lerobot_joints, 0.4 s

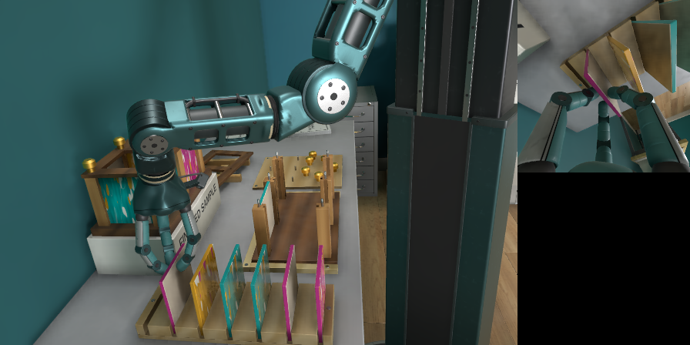R joints 29 21 75 -28 -91 -93, 450 -229 113, 15 16 -98, 43 88 21, 15, tips 0 -16 153, 14 8 153, -14 8 153. Torso joints 833. Base. Camera 747 324 525, -63 -67 -40, -69 72 -11
{"j1.pos": 29.1, "j2.pos": 21.1, "j3.pos": 74.8, "j4.pos": -27.8, "j5.pos": -91.1, "j6.pos": -92.9, "grip.pos": 10, "thumb_x.pos": 0.0, "thumb_y.pos": -16.1, "thumb_z.pos": 152.6, "index_x.pos": 13.6, "index_y.pos": 7.8, "index_z.pos": 153.1, "middle_x.pos": -14.1, "middle_y.pos": 8.2, "middle_z.pos": 152.7, "t1.pos": 832.6, "forward.pos": 0.0, "left.pos": 0.0, "turn_left.pos": 0.0}

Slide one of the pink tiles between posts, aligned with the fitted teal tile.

{"j1.pos": 29.1, "j2.pos": 21.1, "j3.pos": 73.9, "j4.pos": -27.8, "j5.pos": -90.4, "j6.pos": -92.5, "grip.pos": 0, "thumb_x.pos": 0.0, "thumb_y.pos": -14.5, "thumb_z.pos": 152.4, "index_x.pos": 11.4, "index_y.pos": 6.1, "index_z.pos": 152.6, "middle_x.pos": -6.4, "middle_y.pos": 3.4, "middle_z.pos": 152.7, "t1.pos": 832.6, "forward.pos": 0.2, "left.pos": 0.0, "turn_left.pos": 0.0}
